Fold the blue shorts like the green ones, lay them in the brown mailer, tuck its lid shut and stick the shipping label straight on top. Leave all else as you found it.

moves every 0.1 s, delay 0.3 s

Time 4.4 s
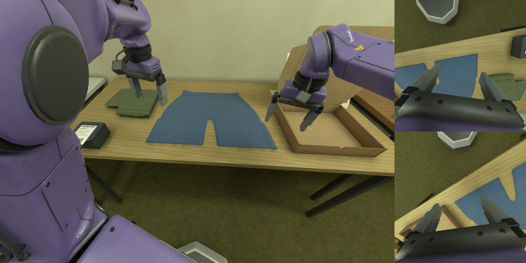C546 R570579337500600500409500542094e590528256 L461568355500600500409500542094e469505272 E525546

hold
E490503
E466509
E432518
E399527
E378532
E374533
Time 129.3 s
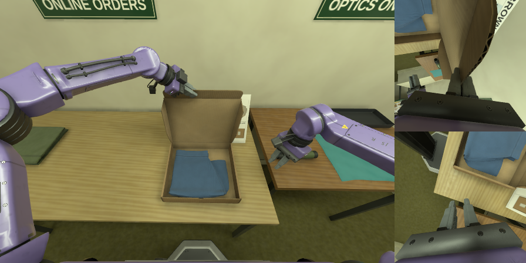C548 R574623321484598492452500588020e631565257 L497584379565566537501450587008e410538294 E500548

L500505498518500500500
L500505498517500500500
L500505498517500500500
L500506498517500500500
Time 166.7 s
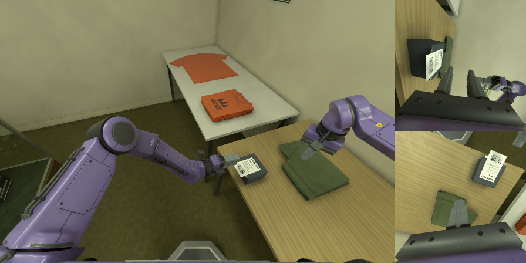C548 R600617324500600499425501566000e632568247 L545643338594511533510401504034e447567307 E500548

hold
hold
R500500500
hold
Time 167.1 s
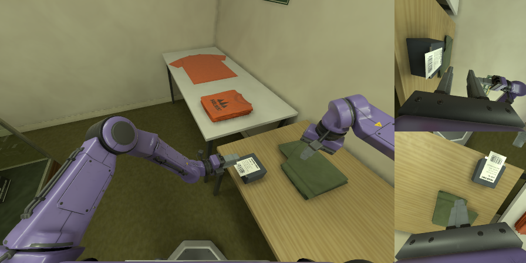C548 R600616325501600499425501566000e633567248 L545642339594510533510401503034e448567308 E500548

L499499499
hold
hold
L500507499500500499500
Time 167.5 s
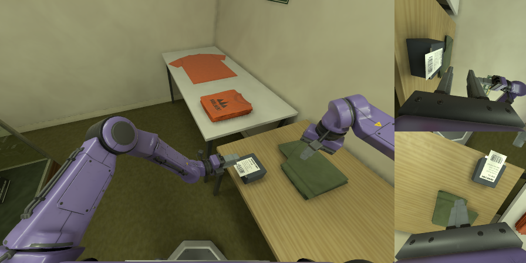C548 R600616325501600500425501566000e633567249 L545642339594510533510401503034e448567308 E500548

L499515497501500498500
L498527494501500497500
L497535494502500496500
L498540493502500495500
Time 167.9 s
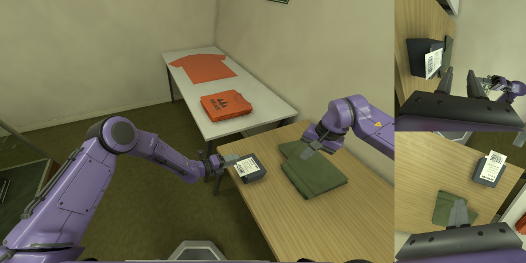C548 R600616325500600499425501566000e633567248 L545644338594510533509400503034e448569308 E500548

L498539493502500495500
L498533494501499496500
L498525495501499497500
L499514497
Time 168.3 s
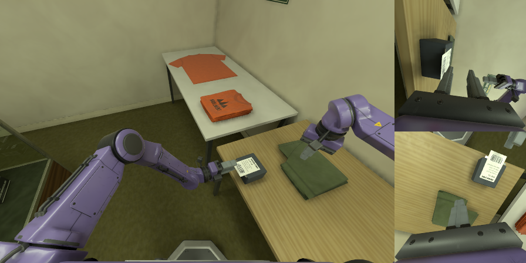C548 R600616325500600499425501566000e633567248 L544658336594503533503400501034e450584307 E500548

L499506499
hold
hold
hold
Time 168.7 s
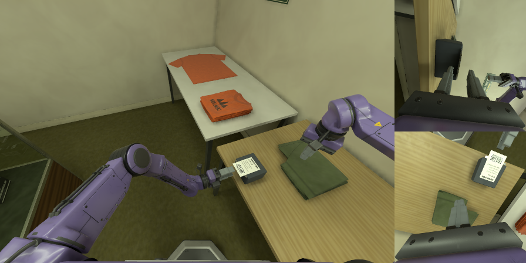C548 R600616325500600499425501566000e633567248 L544665335594500534500400500034e452592305 E500548

L518500506500500500492
L533500511
L531500509
L516500504500500500500
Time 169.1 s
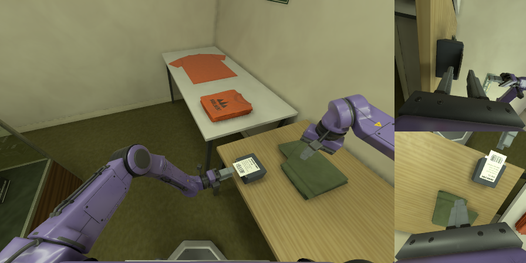C548 R600616325501600499425501566000e633567249 L547665336594500534500400500026e453592305 E500548

L503500501
hold
hold
hold
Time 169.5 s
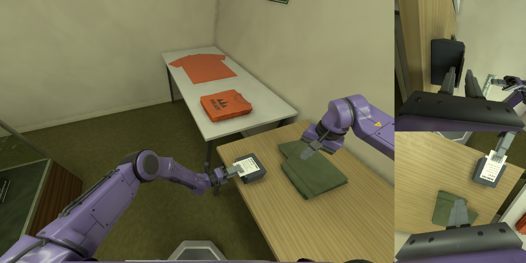C548 R600616325500600499425501566000e633567248 L553665338594500534500400500026e458595303 E500548

hold
L500500500500500500474
hold
hold
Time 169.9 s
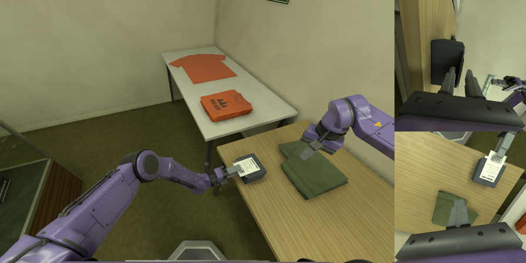C548 R600616325500600499425501566000e633567248 L553665338594500534500400500026e458595303 E500548

hold
hold
hold
L499500500
L499499500499500501500
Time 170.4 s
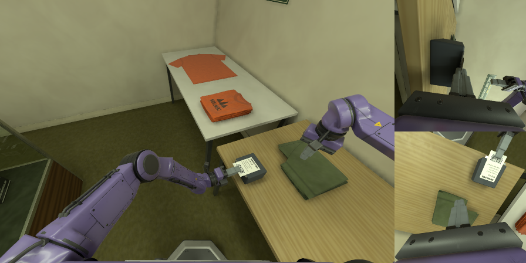C548 R600616325500600499425501566000e633567249 L553665338594499534499400500000e458595303 E500548

L499497500499500502500
L499495499499500502500
L499494499499500502500e495491504
L499494499499500502500e495492504
L499494499499500503500
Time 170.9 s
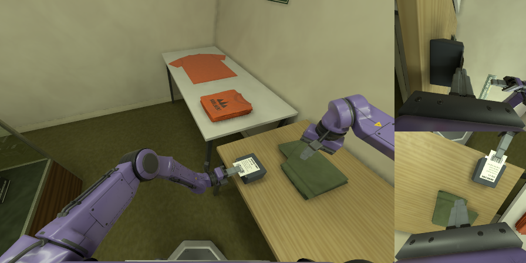C548 R600616325500600499425501566000e633567248 L553664338594502534501400501000e457593303 E500548

L500493500
L500493500499500503500
L500494500
L500494500499500502500
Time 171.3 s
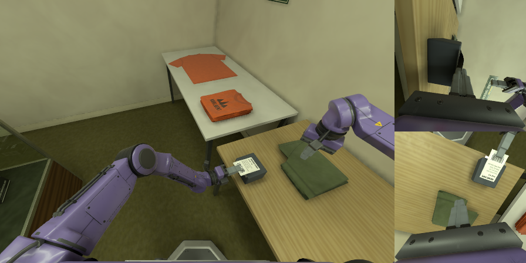C548 R600616325501600499425501566000e633567248 L553661338594505534504400502000e456589305 E500548

L500495499499501502500
L500495500
L500497500500500501500
L500499500
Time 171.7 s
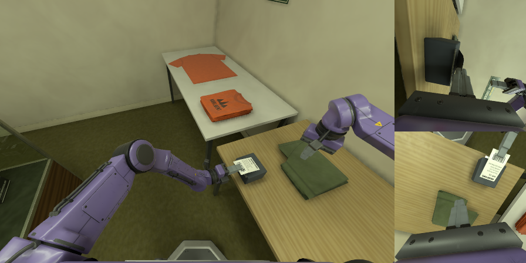C548 R600616325500600499425501566000e633567248 L553659337594508534507400503000e456585306 E500548

hold
hold
L500499500
L500495500
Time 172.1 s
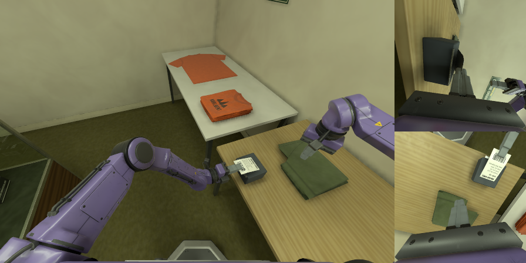C548 R600616325500600499425501566000e633567248 L553659338594509534508400503000e456584306 E500548

L500491500500500501500
L499485500499500502500
L499480499
L499476500499500502500
L498476500
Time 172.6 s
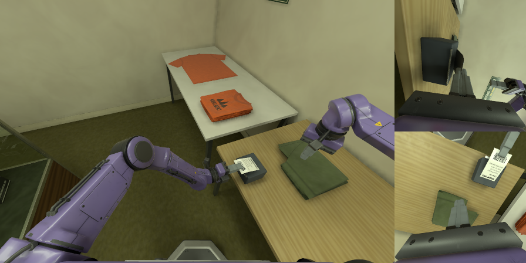C548 R600616325500600499425501566000e633567248 L553656338594510534510401504000e455581306 E500548

L498477500500500502500
L498477499500501502500
L497477499499501502500e492475500
L495477498499500502500e490477500
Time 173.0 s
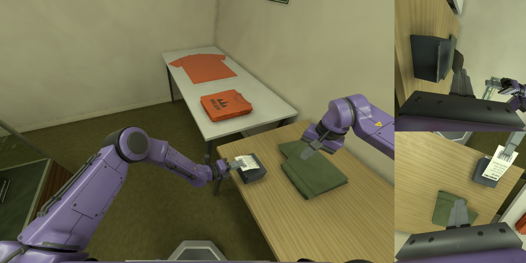C548 R600616325500600499425501566000e633567249 L552647338593513534512401504000e453572307 E500548

L493477498499500502500
L493478497
L493482497500500501500
L495487497500500501500
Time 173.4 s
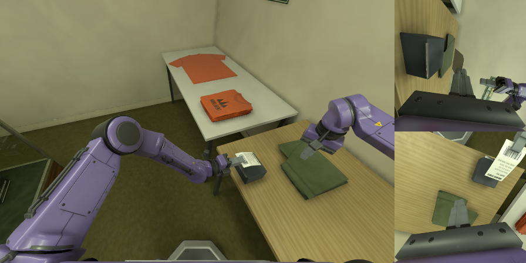C548 R600616325500600499425501566000e633567248 L551640337593515534514401505000e450563307 E500548

L497493498
hold
hold
hold
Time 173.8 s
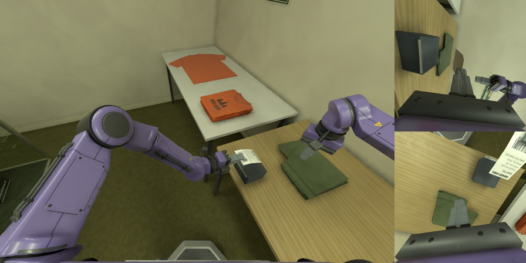C548 R600616325500600499425501566000e633567249 L548634336593517533516401506000e448557307 E500548

B496500504
B485500514
L499499499 B470499527
L497497497500500500500 B456499534
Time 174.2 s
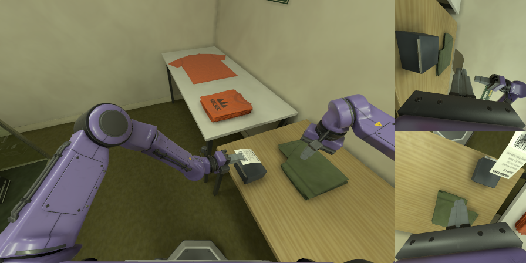C548 R600616325500600499425501566000e633567248 L548634336593517533516401506000e448557306 E500548

R497496494 B446499539
L499497495 B443499544
B446499545
B455500539
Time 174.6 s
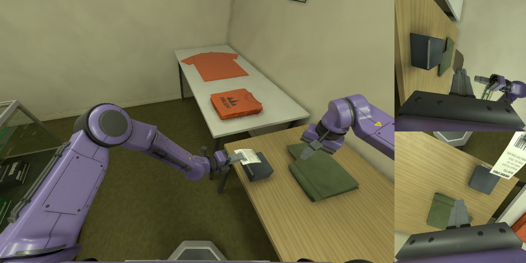C549 R600616325501600499425501566000e633567246 L548634335593517533516402506000e447556301 E500548

B468500528
B484501514
R501502503 L502502503 B494501503
R502502503 B494501500
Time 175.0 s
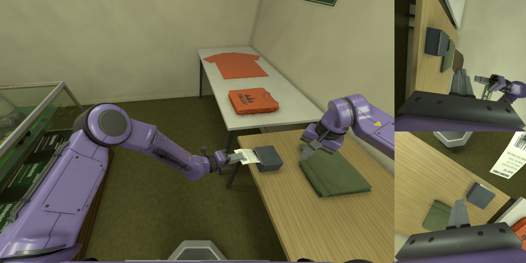C548 R600616326501600500425501566000e633567250 L548633337593517533516401506000e448557308 E500548

B487501501
B479501502
B472501501
B466501500
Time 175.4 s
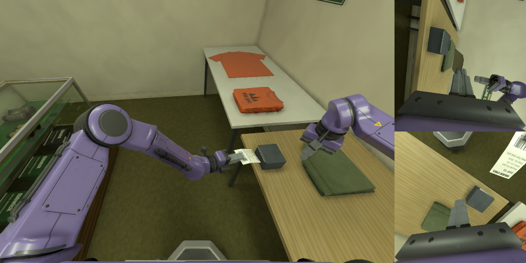C549 R600616325500600499425501566000e633567246 L548634336593518533516402506000e448556304 E500548

B460501500
L500500500 B454501500
B448501501
B443501501
